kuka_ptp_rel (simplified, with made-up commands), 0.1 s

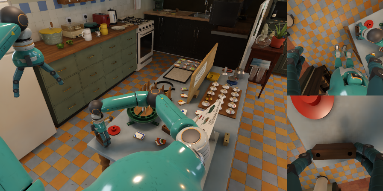R joints 101 38 -78 86 -93 83 57, 514 -30 26, 1 0 -100, -98 -22 -1, 82, tips 0 -52 146, 12 47 147, -12 47 147. L joints 150 56 -91 63 -55 115 -46, 486 168 454, 0 0 -100, 0 -100 0, 126, tips 0 75 145, 12 -74 147, -12 -74 147. Torso joints 435. Base. Camera -195 126 803, 70 -43 -57, -51 -86 1

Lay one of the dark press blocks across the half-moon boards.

R: PTP_REL {A1 1.14, A2 0.69, A3 0.75, A4 0.43, A5 1.12, A6 1.23, A7 -0.28}
R: GRIP(67.4)
R: SET_thumb({thumb_x 0.0, thumb_y -2.7, thumb_z 0.5})
R: SET_index({index_x 0.0, index_y 2.0, index_z 0.5})
R: SET_middle({middle_x 0.0, middle_y 2.0, middle_z 0.5})
